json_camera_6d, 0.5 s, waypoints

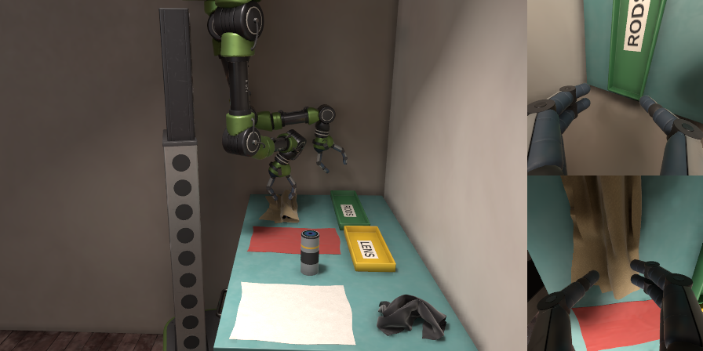R 80 85 1848, 13 95 28, 99 -11 -7, 43, tips 0 -31 146, 12 29 147, -12 29 147. L 317 -45 1983, 50 83 23, -86 47 19, 69, tips 0 44 145, 12 -42 146, -12 -43 146. Base. Camera 1491, -1 -96 -28
{"right": {"position": [0.080, 0.085, 1.848], "rotation": [0.032, -0.288, 0.957, 0.991, -0.113, -0.068], "gripper": 0.043, "thumb": [0.000, -0.031, 0.146], "index": [0.012, 0.029, 0.147], "middle": [-0.012, 0.029, 0.147]}, "left": {"position": [0.317, -0.045, 1.983], "rotation": [-0.051, 0.291, -0.955, -0.863, 0.469, 0.189], "gripper": 0.069, "thumb": [0.000, 0.044, 0.145], "index": [0.012, -0.042, 0.146], "middle": [-0.012, -0.043, 0.146]}, "base": [0.000, 0.000, 0.000]}

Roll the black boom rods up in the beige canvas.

{"right": {"position": [0.079, 0.089, 1.833], "rotation": [0.033, -0.283, 0.958, 0.989, -0.126, -0.071], "gripper": 0.044, "thumb": [0.000, -0.031, 0.146], "index": [0.012, 0.030, 0.147], "middle": [-0.012, 0.030, 0.147]}, "left": {"position": [0.317, -0.045, 1.983], "rotation": [-0.051, 0.291, -0.955, -0.863, 0.469, 0.188], "gripper": 0.069, "thumb": [0.000, 0.044, 0.145], "index": [0.012, -0.043, 0.146], "middle": [-0.012, -0.043, 0.146]}, "base": [0.000, 0.000, 0.000]}
